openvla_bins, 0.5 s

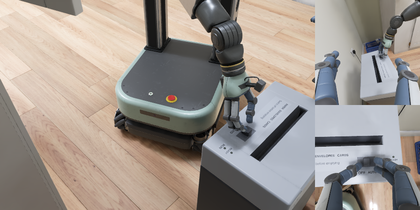R 238 47 826, 29 89 36, -72 45 -53, 27, tips 0 -21 144, 12 22 146, -12 22 146. L 467 -214 750, -66 71 -26, -58 -24 78, 126, tips 0 75 145, 12 -74 147, -12 -74 147. Camera 1148, -4 -72 -69

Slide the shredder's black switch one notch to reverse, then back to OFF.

131 137 131 128 128 128 47 128 121 132 128 129 130 128 129 130 128 128 128 128 128 128 255 128 128 128 128 128 128 128 128 128
